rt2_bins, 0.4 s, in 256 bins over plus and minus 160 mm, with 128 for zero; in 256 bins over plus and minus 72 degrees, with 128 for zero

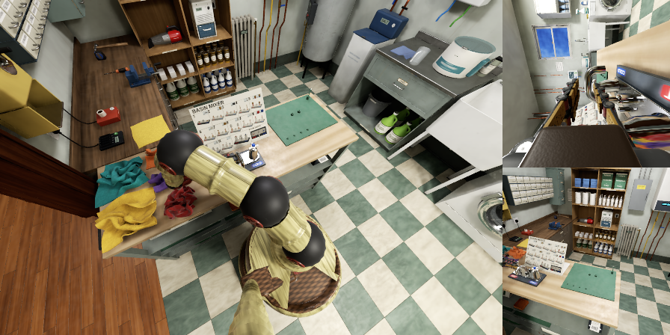R 493 90 154, 5 -100 -4, -1 4 -100, 31. Base. Camera 40 172 860, 46 -19 -87, -38 -93 1

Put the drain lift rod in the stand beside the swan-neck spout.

0 141 133 183 128 128 128 195 128 128 128
